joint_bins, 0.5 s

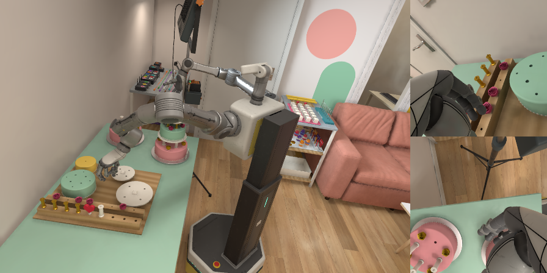R joints 88 36 -67 63 -71 75 -42, 703 72 340, 7 91 -41, -3 -41 -91, 104, tips 9 -10 133, 25 112 135, 6 113 135, -11 113 131. L joints 25 122 -62 110 -115 57 -66, 321 701 163, 1 4 -100, -2 -100 -4, 35, tips 14 -25 134, 25 -76 136, 7 -76 136, -11 -43 71. Torso joints 730. Base. Camera -629 1175 1027, 56 -66 -50, -70 -70 15

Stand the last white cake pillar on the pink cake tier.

128 128 128 128 128 128 128 255 128 128 128 128 128 128 128 128 128 128 128 128 111 142 90 98 148 80 122 86 128 128 128 128 128 128 128 128 128 128 128 128 128 128 128 128
